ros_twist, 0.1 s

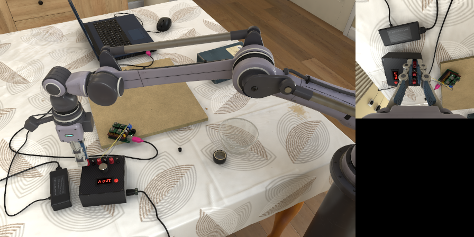R 659 153 82, 0 1 -100, 46 -89 -1, 9. Camera 242 555 715, 26 -68 -69, -93 -36 -1

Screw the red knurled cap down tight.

twist: {linear: {x: 0.001, y: -0.019, z: -0.001}, angular: {x: -0.04, y: -0.03, z: -2.23}}
gripper: {position: 0.006}
